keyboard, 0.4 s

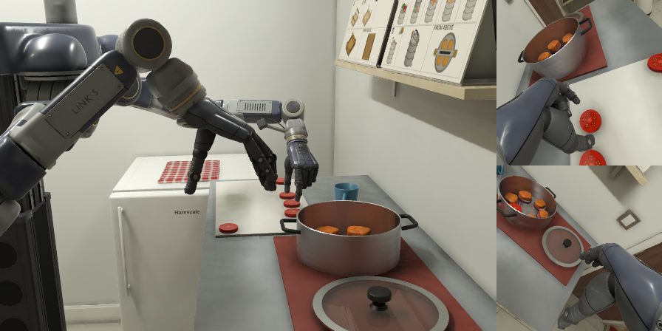R -35 219 739, 0 100 0, 98 0 22, 96, tips 15 -12 123, 21 106 124, 4 106 125, -13 107 122, -28 104 102. L 112 420 1320, -16 99 -5, -31 0 95, 39, tips 15 -10 124, 15 -84 125, 6 -44 74, -10 -40 66, -21 -39 59. Base. Camera 490, -1 25 97, 100 2 0

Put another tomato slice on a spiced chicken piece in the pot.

L> d1 f9 s3
